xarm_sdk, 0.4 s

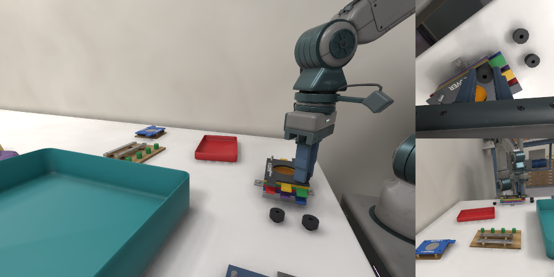R 337 128 65, -1 0 -100, 49 87 -1, 24. Base. Camera 416 521 231, 28 -92 -28, -96 -29 2
arm.set_servo_cartesian([336.6, 128.0, 64.7, -179.5, -0.4, 150.5])
arm.set_gripper_position(186)
base.move(0.0, 0.0, 0.0)

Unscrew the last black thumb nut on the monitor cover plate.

arm.set_servo_cartesian([336.7, 128.2, 65.5, -179.6, -0.4, 186.6])
arm.set_gripper_position(138)
